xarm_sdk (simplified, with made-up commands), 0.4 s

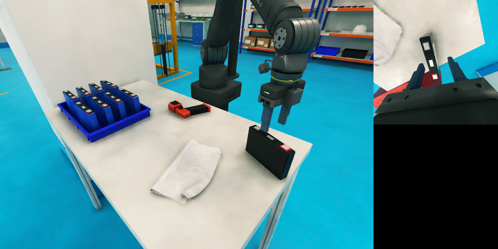R 331 464 135, 0 0 -100, -96 27 0, 60. Camera 813 618 430, -58 -61 -54, -71 70 -4
arm.set_servo_cartesian([331.0, 463.9, 134.8, -179.8, -0.1, -105.9])
arm.set_gripper_position(461)

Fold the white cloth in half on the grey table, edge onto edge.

arm.set_servo_cartesian([351.3, 472.6, 134.3, -179.9, -0.2, -109.9])
